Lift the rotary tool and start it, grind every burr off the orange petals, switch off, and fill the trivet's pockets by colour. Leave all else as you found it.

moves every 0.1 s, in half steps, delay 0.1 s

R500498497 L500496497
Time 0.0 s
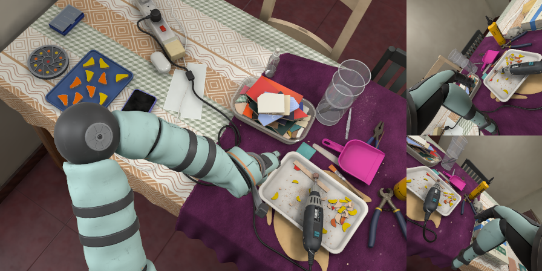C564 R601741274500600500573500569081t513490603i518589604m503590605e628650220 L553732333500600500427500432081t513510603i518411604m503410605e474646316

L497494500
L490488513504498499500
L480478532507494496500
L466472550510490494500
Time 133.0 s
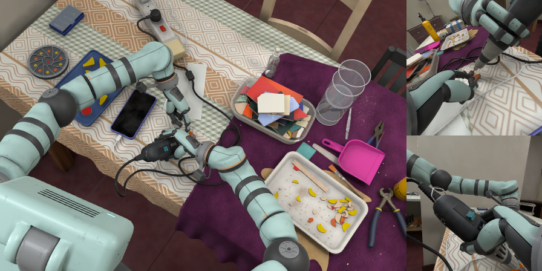C564 R496769366422563494464465587027t512514605i517557607m502551605e561725286 L503786395477592469409491541000t528434579i524408602m505467554e435738377

hold
hold
R501498502
hold
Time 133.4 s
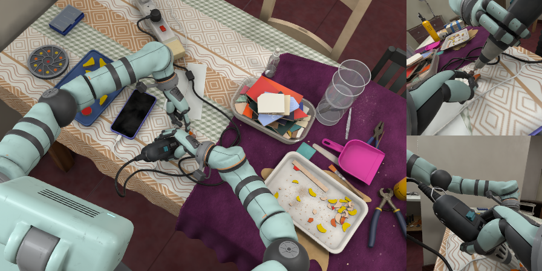C564 R496769366422563494464465587027t512514605i517557607m502551605e561725286 L503786395477592469409491541000t528434579i524408602m505467554e435738377

hold
hold
R501496502
hold
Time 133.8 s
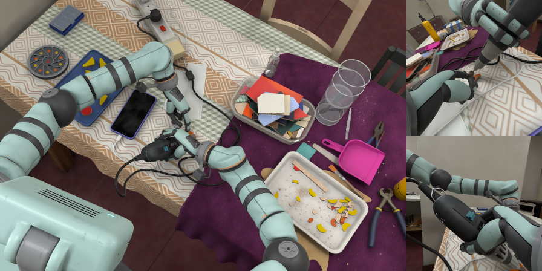C564 R496769366422563494464465587027t512514605i517557607m502551605e561725286 L503786395477592469409491541000t528434579i524408602m505467554e435738377

hold
hold
hold
hold
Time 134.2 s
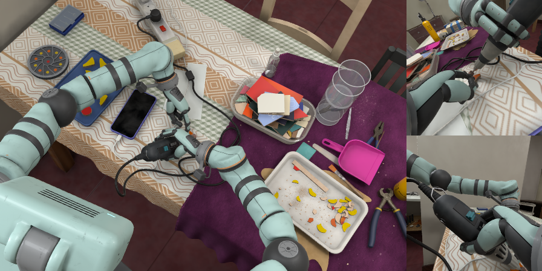C564 R496769367422563494464465587027t512514605i517557607m502551605e561725286 L503786395477592469409491541000t528434579i524408602m505467554e435738377

R501496502
hold
hold
hold
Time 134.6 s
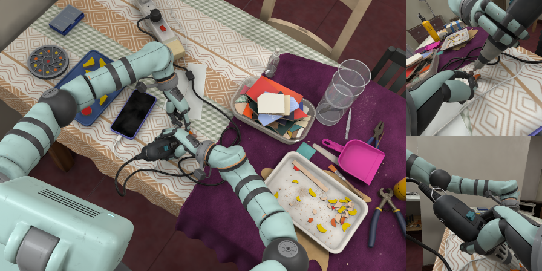C564 R496769367422563494464465587027t512514605i517557607m502551605e561725287 L503786395477592469409491541000t528434579i524408602m505467554e435738377

R503496500 Li493515503
hold
R501496502
hold
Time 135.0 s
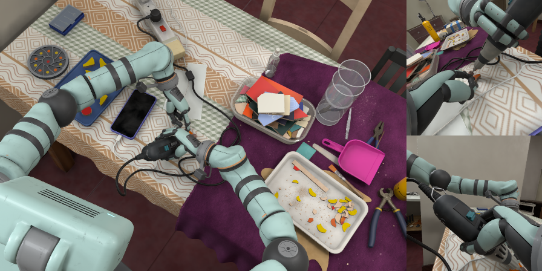C564 R496769367422563494464465587027t512514605i517557607m502551605e561725287 L503786395477592469409491541000t528434579i524408602m505467554e435738377

Li493515504
hold
R501498502
Li493514504
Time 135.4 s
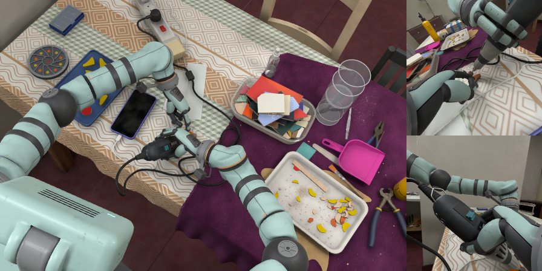C564 R496769367422563494464465587027t512514605i517557607m502551605e561725287 L503786395477592469409491541000t528434579i524408602m505467554e435738377

hold
R500496500
hold
R501496502
